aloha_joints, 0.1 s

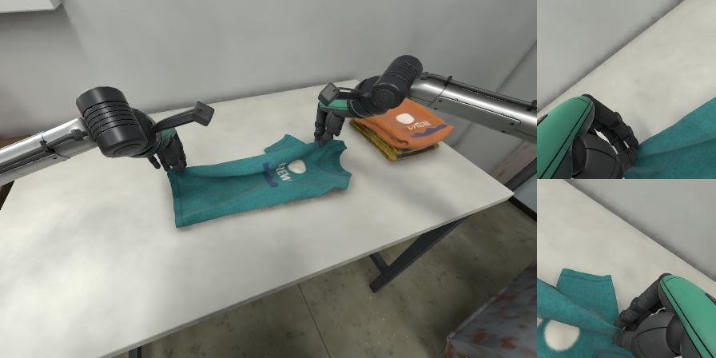R joints 92 55 -83 101 65 -55 41, 611 -169 81, 3 11 -99, 97 23 5, 0, tips 15 38 126, 21 53 126, 4 52 126, -12 48 122, -28 49 110. L joints 77 54 -68 122 41 -86 78, 533 155 82, 7 -7 -100, -97 -23 -5, 0, tips 16 -43 122, 21 -56 125, 4 -55 124, -12 -51 121, -28 -53 109. Torso joints 183. Base. Head -4 36. Camera 174 -6 426, 67 -6 -74, -7 -100 1
[1.347, 0.937, -1.190, 2.132, 0.708, -1.494, 1.365, 0.00, 0.016, -0.043, 0.122, 0.021, -0.056, 0.125, 0.004, -0.055, 0.124, -0.012, -0.051, 0.121, -0.028, -0.053, 0.109, 1.608, 0.959, -1.441, 1.767, 1.126, -0.960, 0.710, 0.00, 0.015, 0.038, 0.126, 0.021, 0.053, 0.126, 0.004, 0.052, 0.126, -0.012, 0.048, 0.122, -0.028, 0.049, 0.110, 0.183, 0.000, 0.000, 0.000, -0.068, 0.630]

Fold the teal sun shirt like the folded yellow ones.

[1.361, 0.943, -1.172, 2.176, 0.734, -1.540, 1.377, 0.00, 0.017, -0.055, 0.117, 0.020, -0.046, 0.121, 0.004, -0.052, 0.123, -0.012, -0.052, 0.121, -0.027, -0.053, 0.109, 1.622, 0.999, -1.425, 1.827, 1.140, -0.992, 0.720, 0.00, 0.017, 0.063, 0.116, 0.020, 0.039, 0.121, 0.005, 0.044, 0.123, -0.012, 0.047, 0.122, -0.028, 0.049, 0.110, 0.183, 0.000, 0.000, 0.000, -0.069, 0.631]
